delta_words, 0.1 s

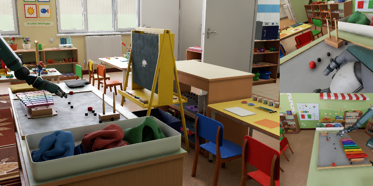R -425 426 1620, 39 67 63, 80 8 -59, 22, tips 15 21 125, 15 73 125, 7 43 74. Base. Camera 534, 0 25 97, 100 0 0

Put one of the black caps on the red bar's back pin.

R down 1 away 3 tipnear 1 ccw 1 close 2t500502500i500497500m500500500 B500500500
